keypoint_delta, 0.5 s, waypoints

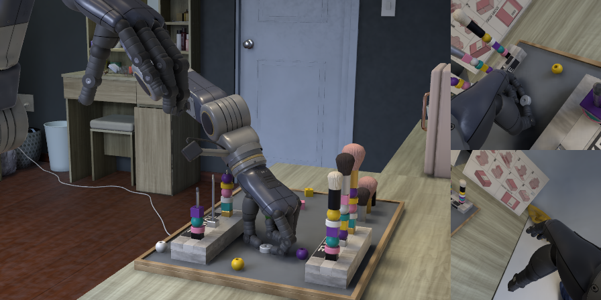R -102 100 703, 0 100 0, 92 0 -38, 96, tips 15 -12 123, 21 106 124, 4 106 125, -13 107 122, -28 104 102. L 70 391 975, 0 100 0, -70 0 72, 9, tips 17 -30 106, 18 -65 107, 6 -44 69, -10 -41 61, -21 -40 55. Base. Camera 1198, 0 22 98, 100 -1 0

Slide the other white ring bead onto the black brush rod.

R500500500 L498474500502500496496500503t501497499i501503499m500499496r500500497l500499498 B500500500
